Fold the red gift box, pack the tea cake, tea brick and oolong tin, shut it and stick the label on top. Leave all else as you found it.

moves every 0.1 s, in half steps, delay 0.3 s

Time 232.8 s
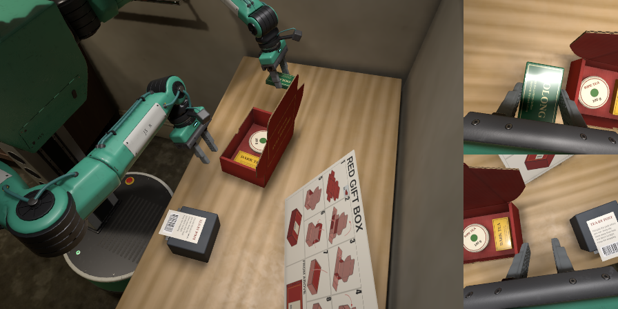C553 R474678383539591483462499408035e412620308 L528690462530594484454500411057e452611538

R523490483502432496500e467500459 L437514386e547494428
R520492487503430498500 L437514389e547498421
R521490484502430499500 L438514388e545502417
R519490481501432497500 L438518388500500500500e544504408
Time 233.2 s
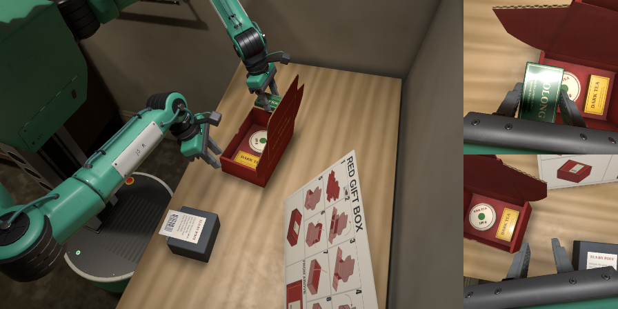C553 R479676379543590505511500401035e406619298 L516694437530594485454500411057e461610525

R520492480504432495500 L442528393
R523494476507432493500 L446544404
R531494471511434488500 L466578439
R540496465518440484500e491530494 L486602478e514556451
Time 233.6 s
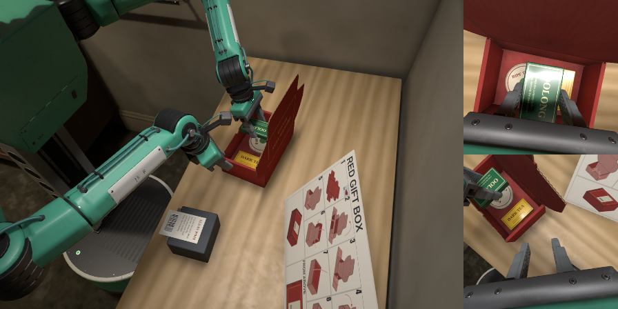C553 R484675375537589528558501419035e401621292 L504699414530594485454500411057e470611507

R552502458534454476500e480578494 L496588498e511546472
R557504455543474471500e476610499 L499550503499500498500e504528483
R534508464530490481500 L498522501
R509498485511498491500 L498502501500500500511
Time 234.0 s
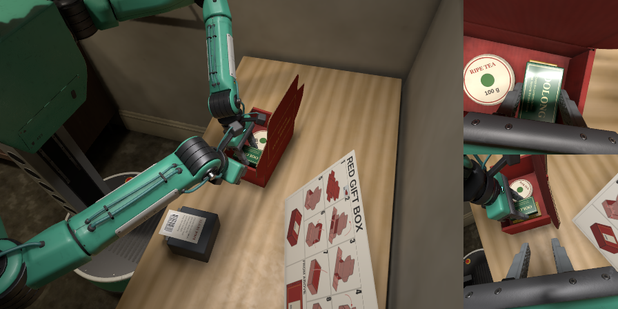C553 R494674368530578555587502450035e397631289 L499717405530594485454500411057e474620496

L498496504500500500500
hold
hold
hold
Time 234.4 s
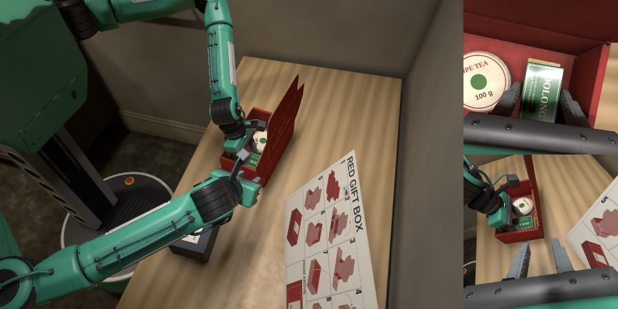C553 R499675363534567566589500454035e395641289 L499720405530594485454500411068e474622495

hold
hold
hold
hold
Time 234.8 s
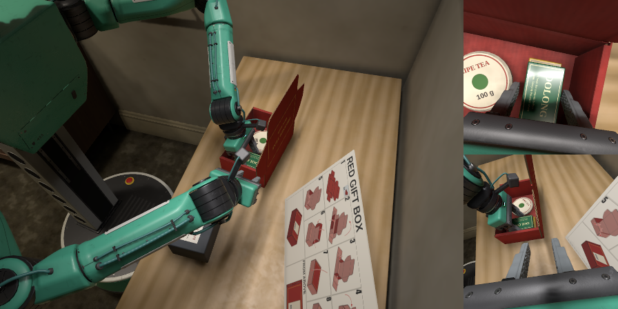C553 R499675363534567566589500454035e395641289 L499720406530594485454500411068e474622495

hold
L498498501
hold
R498498501
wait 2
Le499510503
Le496526509
L497500502e494538516
Le495530510
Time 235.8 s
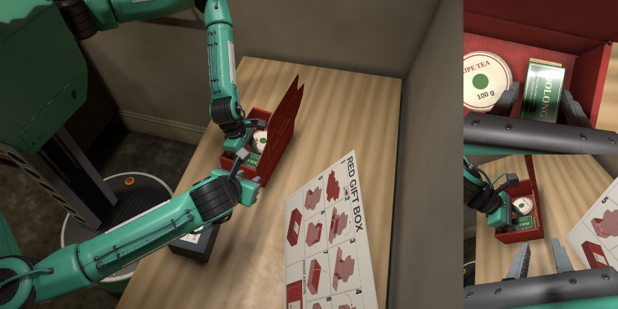C553 R499675363534567566589500454035e395642289 L499720406530594485454500411068e474623496

hold
hold
hold
Re504520510
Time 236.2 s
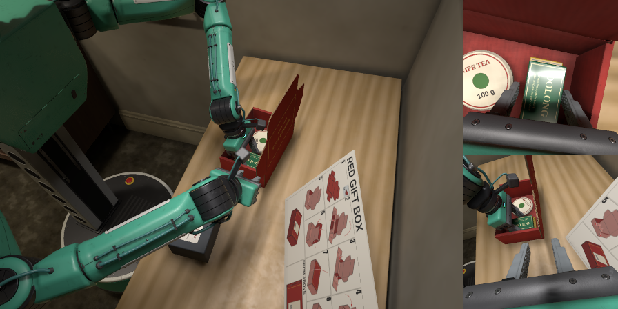C553 R499675363534567566589500454035e395641289 L499720406530594485454500411068e473628498

Re502546518
R497498502e501564528
Re501570535
Re504566540
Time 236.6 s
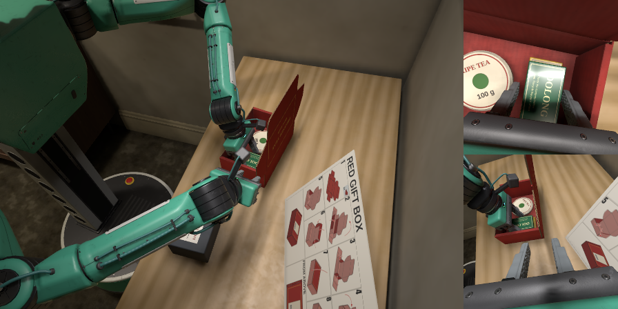C553 R499675363534567566589500454035e395646290 L499720406530594485454500411068e473628498

R498500501e504564544 L498498501
Re508560550
R497498502e508558554
R497498502500498500500e509554558
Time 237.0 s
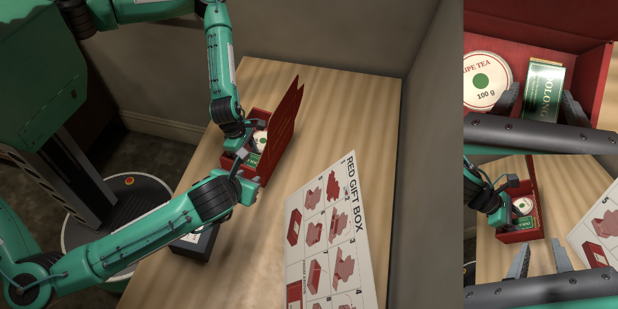C553 R499675363534567566589500454035e394660298 L499720406530594485454500411068e473628498

Re511550562
R498498504500500500500e511546566
Re509534556
R497498502
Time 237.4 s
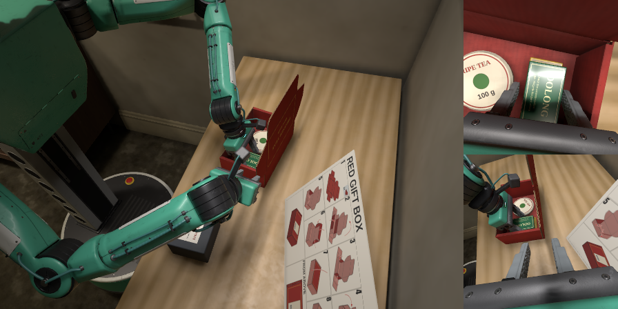C553 R499675363534567566589500455035e395672310 L499720406530594485454500411068e473628499

hold
hold
hold
L497490499
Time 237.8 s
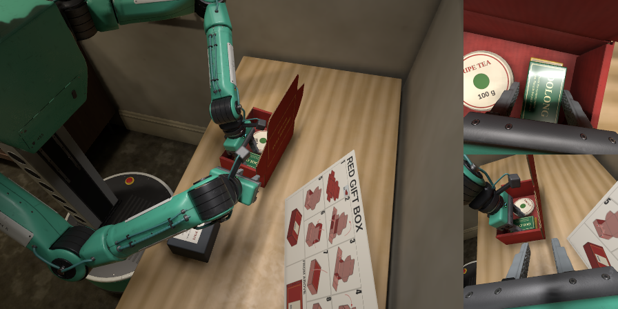C553 R499675363534567566589500454035e396677316 L499720406530594485454500411068e473628499

L498446497
R497498499 L502400499499504498496
L513390520499520498500
Re501498502 L525408543497538499495e477452569
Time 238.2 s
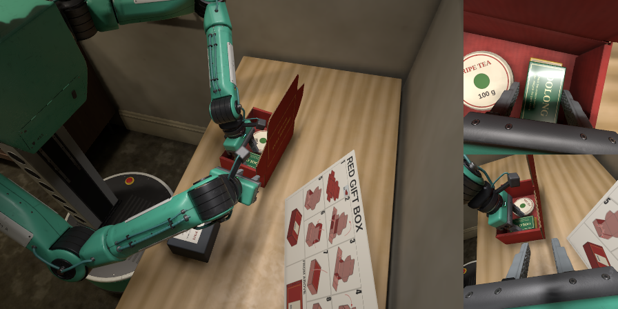C553 R499675363534567566589500454035e396677316 L500713406531594484454500411065e473626499

L538436564496552500500e467466582
Re503496501 L544456574494560499495e462484583
L546466577493564497500e462498574
Re504496500 L545468575493564497495e465502560
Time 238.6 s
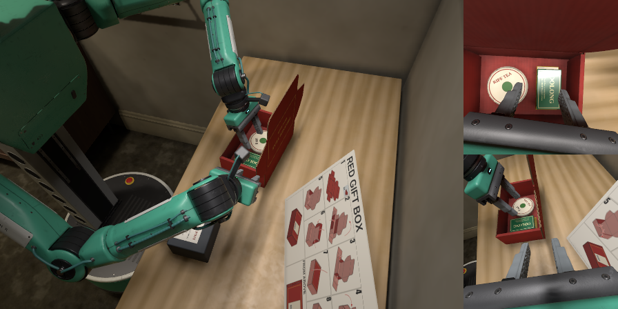C553 R499675363534567566589500454035e396676316 L505696414526593475433499425059e468616514

L543468575494564499500
L541468573494564499496
L540468574493566497500
L541468576493566497495
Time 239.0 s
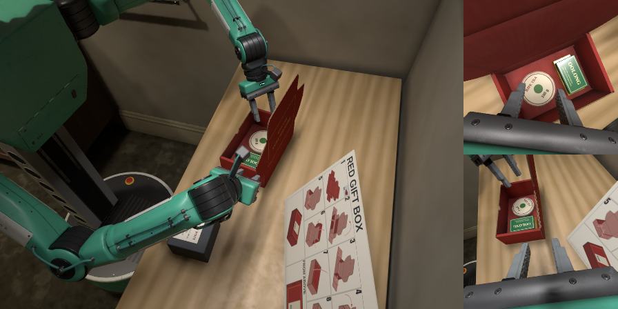C553 R499675363534567566589500454035e396676316 L515690431512592462407497464049e459616529

L542468578495566496500
L544468577493564497495e516502480
L557470564485558502500
L567476545475550506500
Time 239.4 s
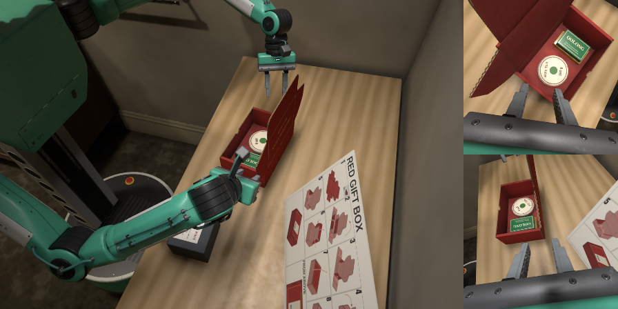C553 R499675363534567566589500454035e396676316 L525683448493590456401498511040e457619532

L557488516475530509500
L543496489476512511500
L536498478478504509500
L534500479479502511500
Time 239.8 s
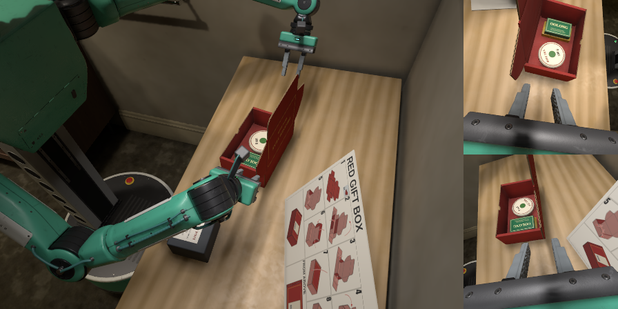C553 R499675363534567566589500454035e396676316 L538679458473581448411499545035e465622520

L531500478480500510500
L517500482487500506500
hold
L494496499500500500500
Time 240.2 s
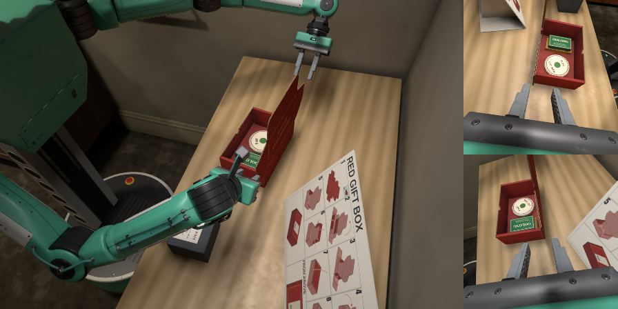C553 R499675363534567566589500454035e396676316 L546679454466569436412500547035e472628500

hold
hold
L494498499
hold
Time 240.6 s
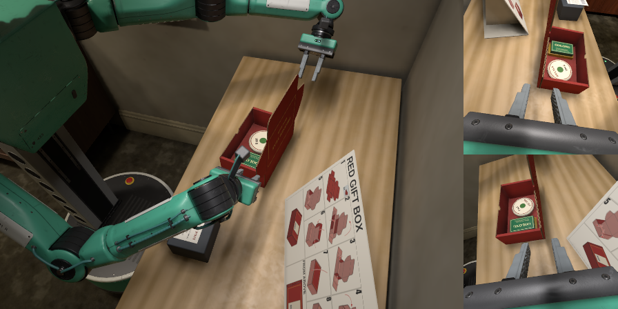C553 R499675364534567566589500454035e396676316 L547679453465567435412500547035e473629496

L490496499
hold
hold
hold
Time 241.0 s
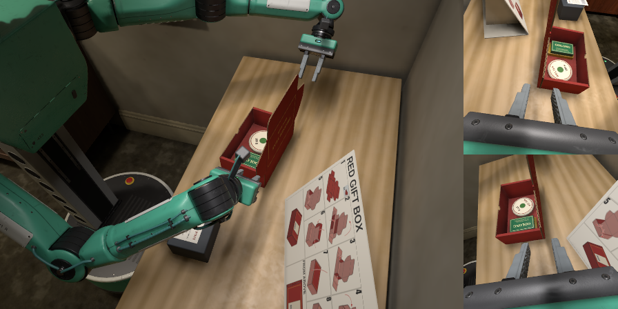C553 R499675363534567566589500454035e396676316 L547679453465567435412500547035e473629497

R508516516 L485512484
R517534534 L476526470
R521542544501502502500 L477534467
R521540541 L480532468e498512497
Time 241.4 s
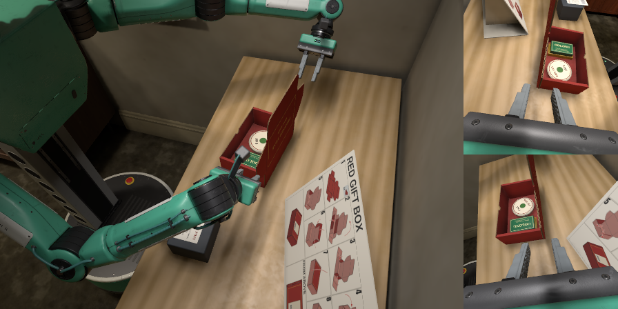C553 R500676365534567566589500454035e396677317 L546680452465567435412500547035e473630499

R520540539 L478530464e501510497
R518536536 L477528467500498500500e501514497
R509522522 L485518481e502512492
Le504506488
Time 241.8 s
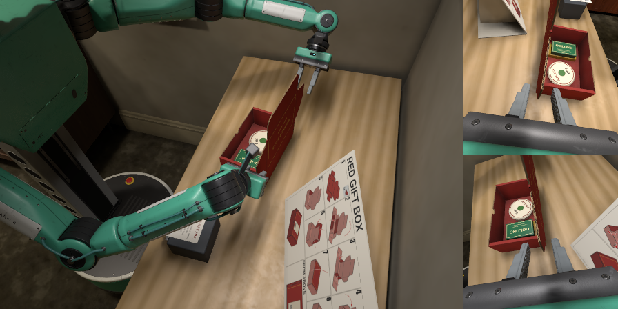C553 R505685374534567566589501454035e399678324 L542688445465567435412500547035e471632502

L494496499500500500500
R498498497500500500465 L494494499500500500465
hold
R497498499
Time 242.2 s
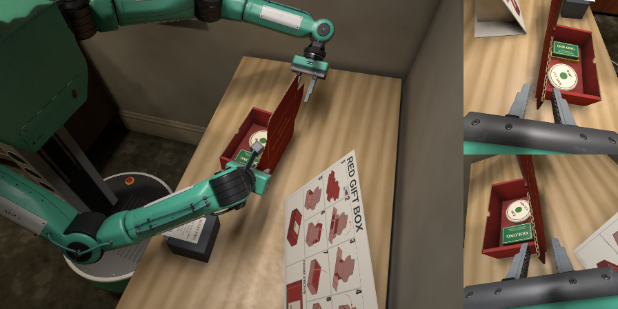C553 R506689377534567566589501454035e399679326 L541690442465567434411499546035e471633503

hold
hold
hold
hold
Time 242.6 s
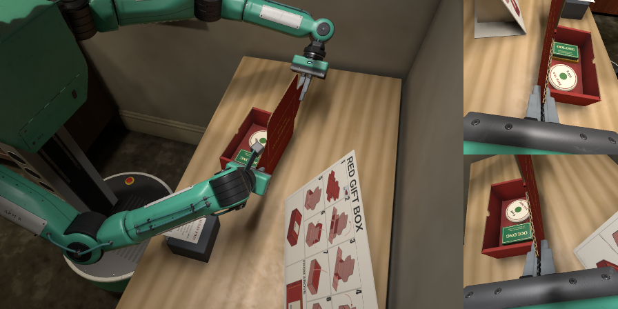C553 R507689377534567566589501454002e400679326 L541690442465567434411499546002e471633503

hold
R496496498 L497498499
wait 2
R492498503500522500500 L491498501502480499500
R486498509500542500500e465542508 L483498503502460499500
R482498516499548498500 L478498507501450497500
R485498517500548500500 L478498507499450498500
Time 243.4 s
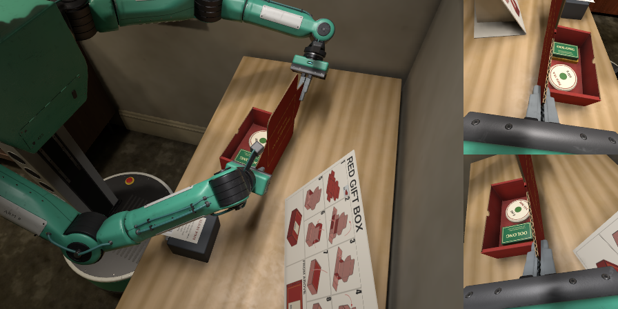C553 R507689377535567566588501452002e398680326 L541690442466567434411499545002e470633506

R488498515500550500500 L481498500500450500500
R490498514500550500500 L480498498500450500500
R492498517500550500500 L479500497500452500500e463476554
R491498520500548500500 L479500497502452499500
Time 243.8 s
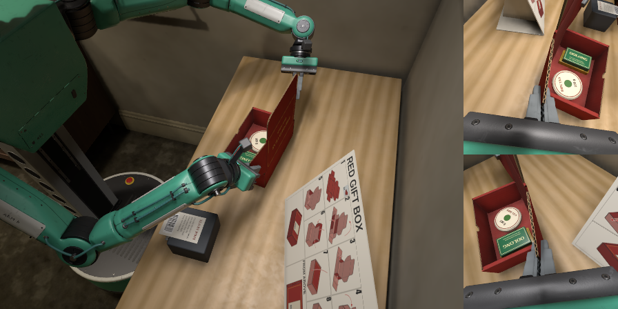C553 R503689380559567546561500421002e390690329 L537690443496567426400500505002e459630528

R491498520500548500500 L478500495503452501500
R493498519500546500500 L478502495500454500500
R495498518499540498500 L482502495499462498500
R498498515499532498500 L484502494499470498500e501470502
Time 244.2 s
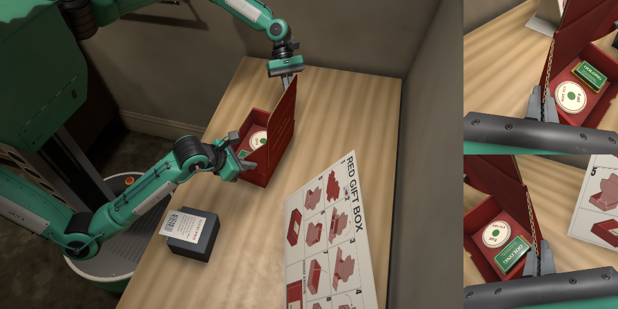C553 R502689382570567525533500406002e387696339 L533690443521567429404500473002e451625539

R497498514501528497500 L486504492500472500500e505472497
R497498514501528497500 L486504492500474500500e505486497
R497498514498526497500e503500524 L484504494499476498500e500508500
R497496514498524497500e506496539 L484504494499474498500e497524502
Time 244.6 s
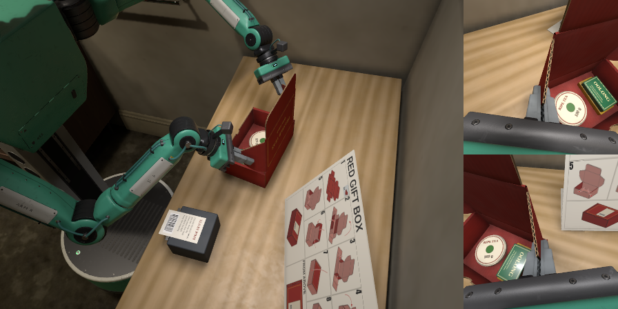C553 R501689386576566503504499400002e386698349 L530690442542565436416501446002e449619541

R497498514498526497500e508494535 L484504494499474498500e497536502
R495500515498530489500e510492520 L482508495496472493500e495546503
R496502517495532484500e510492512 L481510493491468489500e494550502
R495504518494534480500e515488509 L481514493489464486500
